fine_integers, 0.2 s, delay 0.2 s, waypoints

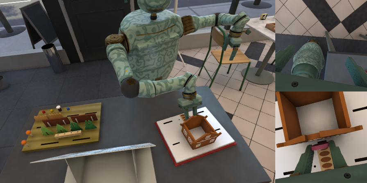R 519 -27 67, 40 -7 -92, -16 -99 0, 34. L 298 434 200, 0 0 -100, 88 -48 0, 110. Base. Camera 869 -467 763, -67 28 -69, 45 89 -7
51907,-2701,6722,30281,-2460,6347,3372,29801,43376,19951,-27015,-15996,72,11000,0,0,0

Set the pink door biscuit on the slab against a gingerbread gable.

52354,-2701,5522,30313,-2439,6464,3240,29801,43306,19986,-27019,-16001,68,11000,26,23,-3
